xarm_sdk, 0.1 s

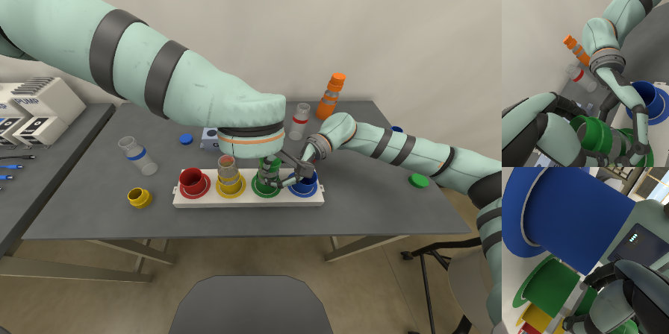R 410 -48 92, 10 95 -29, -99 11 0, 41, tips 13 13 104, 18 67 105, 2 67 105. L 411 -47 140, 0 0 -100, -93 37 0, 42, tips 12 -10 105, 17 -65 105, 3 -64 105. Base. Head 0 43. Camera 173 -1 441, 59 0 -81, 0 -100 0
right.set_servo_cartesian([410.3, -48.2, 92.0, 179.6, 73.0, -96.6])
right.set_gripper_position(435)
right.move_thumb(13.0, 13.0, 104.4)
right.move_index(17.7, 66.9, 105.4)
right.move_middle(2.1, 66.9, 105.4)
left.set_servo_cartesian([411.2, -47.0, 140.0, 179.9, 0.2, -111.9])
left.set_gripper_position(443)
left.move_thumb(11.5, -10.0, 104.5)
left.move_index(17.5, -64.7, 105.4)
left.move_middle(3.3, -64.5, 105.5)
base.move(0.0, 0.0, 0.0)
head.move(0.0, 43.0)

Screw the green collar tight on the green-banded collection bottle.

right.set_servo_cartesian([410.8, -48.1, 91.9, 179.4, 73.1, -96.7])
right.set_gripper_position(279)
right.move_thumb(15.0, 44.8, 94.6)
right.move_index(16.8, 44.8, 100.4)
right.move_middle(2.4, 55.0, 102.5)
left.set_servo_cartesian([411.0, -47.0, 140.6, 179.7, -0.1, -122.5])
left.set_gripper_position(292)
left.move_thumb(12.0, -20.5, 103.0)
left.move_index(17.5, -58.2, 104.4)
left.move_middle(3.3, -60.5, 104.5)
base.move(-0.2, 0.1, 0.0)
